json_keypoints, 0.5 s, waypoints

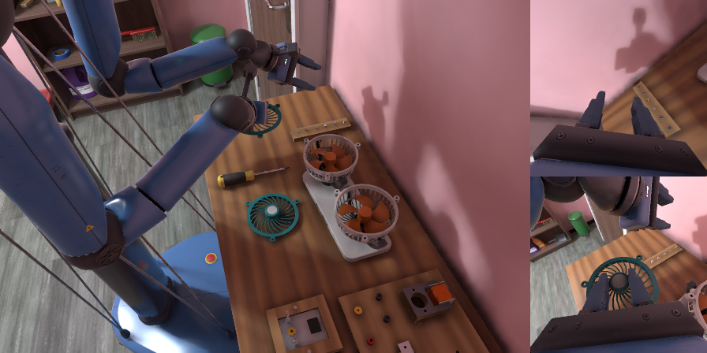R 338 149 192, 21 76 -61, 96 -27 0, 35. L 506 264 184, 80 9 -59, -39 -66 -64, 47. Base. Camera 335 -557 768, 1 64 -76, 99 -11 -8
{"right": {"points": [312.4, 57.7, 264.8, 311.7, 156.7, 191.6, 364.5, 141.8, 191.5]}, "left": {"points": [410.0, 252.8, 254.7, 492.9, 241.6, 162.3, 519.4, 286.2, 205.2]}, "base": [0.0, 0.0, 0.000]}

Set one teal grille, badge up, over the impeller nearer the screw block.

{"right": {"points": [401.0, -94.2, 248.9, 438.5, 1.4, 181.4, 481.0, -29.7, 181.5]}, "left": {"points": [410.0, 252.6, 254.7, 492.9, 241.5, 162.3, 519.4, 286.1, 205.2]}, "base": [0.2, 0.0, 0.000]}
